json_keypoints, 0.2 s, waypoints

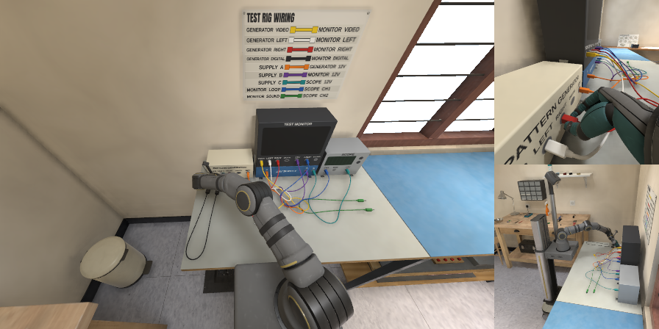R 611 219 50, 70 -3 -71, -3 -100 0, 3, tips 14 28 104, 13 50 105, 5 38 52. Base. Head -3 45. Camera 21 155 718, 71 -4 -71, -5 -100 0
{"arm": {"points": [526.9, 222.2, 135.8, 611.3, 230.7, 50.1, 610.5, 207.4, 50.2], "thumb": [14.2, 28.2, 103.9], "index": [13.5, 50.4, 105.4], "middle": [5.4, 37.9, 52.4]}, "base": [0.0, 0.0, 0.000], "head": [-0.053, 0.784]}

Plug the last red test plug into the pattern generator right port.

{"arm": {"points": [526.8, 222.2, 135.2, 611.3, 231.8, 49.5, 610.4, 206.2, 49.6], "thumb": [14.2, 26.2, 103.9], "index": [12.5, 52.4, 105.4], "middle": [5.4, 37.9, 51.3]}, "base": [0.0, -0.2, 0.000], "head": [-0.055, 0.784]}
